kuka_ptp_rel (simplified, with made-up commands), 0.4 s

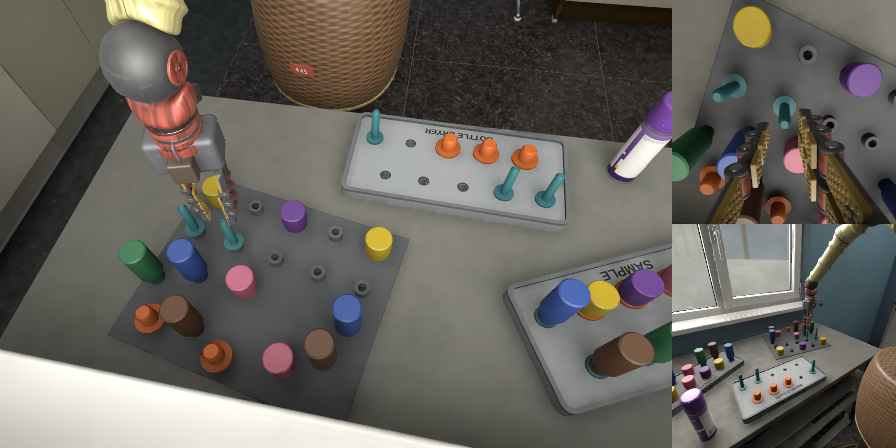R joints -6 28 28 81 0 43 -20, 665 72 137, 1 0 -100, -44 90 -1, 30. Torso joints 337. Base. Camera 932 406 711, -46 -22 -86, -37 93 -4

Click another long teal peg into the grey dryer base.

PTP_REL {A1 -0.11, A2 4.96, A3 1.58, A4 -2.27, A5 -0.40, A6 -3.86, A7 0.41}
